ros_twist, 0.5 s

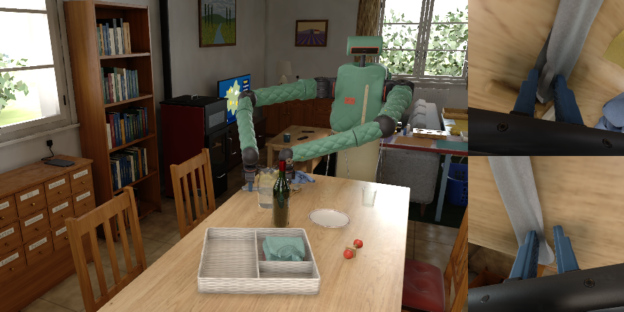R 851 -423 25, -27 -10 -96, 90 33 -29, 20. L 788 -248 25, -27 -10 -96, -90 -32 29, 20. Base. Camera 2655 321 811, -87 -40 -30, -42 91 0

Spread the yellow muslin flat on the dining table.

right_twist: {linear: {x: -0.014, y: -0.006, z: 0.069}, angular: {x: 0.11, y: -0.31, z: 0.00}}
right_gripper: {position: 0.027}
left_twist: {linear: {x: -0.014, y: -0.005, z: 0.069}, angular: {x: 0.12, y: -0.31, z: 0.00}}
left_gripper: {position: 0.027}
cmd_vel: {linear: {x: 0.000, y: 0.000}, angular: {z: 0.000}}
